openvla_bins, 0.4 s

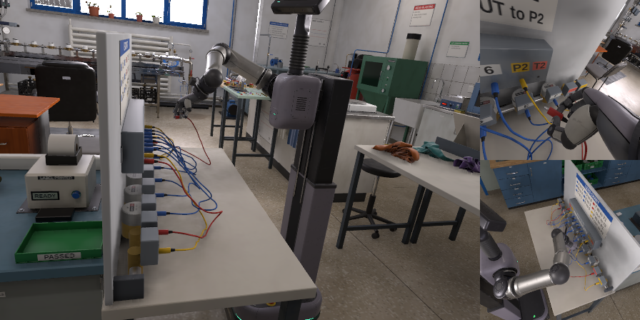R -231 -154 1260, -30 95 -11, -75 -16 64, 2, tips 15 28 90, 16 47 91, 5 38 52, -8 36 47. Base. Camera 1352, 10 -94 -32

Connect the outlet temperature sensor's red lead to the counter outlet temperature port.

100 113 123 119 184 140 0 128 128 128 128 128 128 128 128 128 128 128 128 128 128 128
